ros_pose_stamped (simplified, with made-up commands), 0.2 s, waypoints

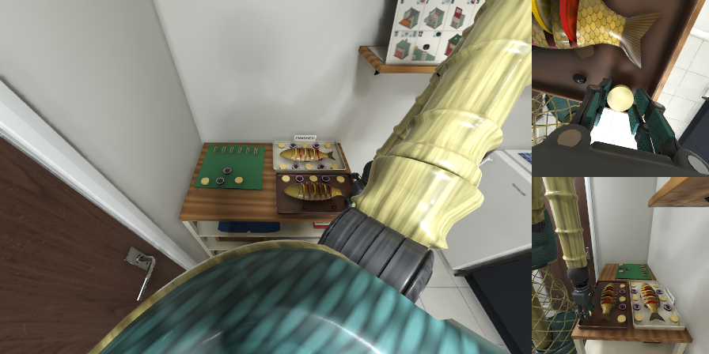R 185 -646 52, 0 0 -100, -65 -76 0, 40. Base. Head -40 50. Camera 109 -51 789, 49 -41 -77, -65 -76 0
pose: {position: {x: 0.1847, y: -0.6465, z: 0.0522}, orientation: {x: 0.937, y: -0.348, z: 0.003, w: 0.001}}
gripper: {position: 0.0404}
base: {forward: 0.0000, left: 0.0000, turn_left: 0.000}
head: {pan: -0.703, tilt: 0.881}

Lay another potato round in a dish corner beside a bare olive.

pose: {position: {x: 0.1862, y: -0.6478, z: 0.0302}, orientation: {x: 0.936, y: -0.352, z: 0.005, w: 0.000}}
gripper: {position: 0.0390}
base: {forward: 0.0002, left: 0.0000, turn_left: 0.001}
